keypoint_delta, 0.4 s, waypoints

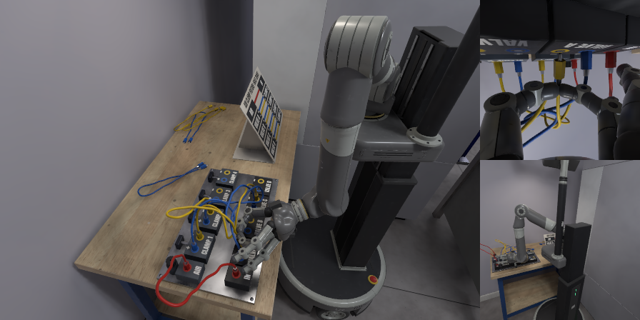R -20 648 420, -92 35 -17, 14 -11 -98, 0, tips 0 -13 160, 30 95 176, 0 7 162, -30 94 177. Base. Camera 747, -1 65 76, 100 2 0

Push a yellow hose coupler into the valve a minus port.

R499502500499501505500500496t500511492i500498501m500484490r500499500 B500500500
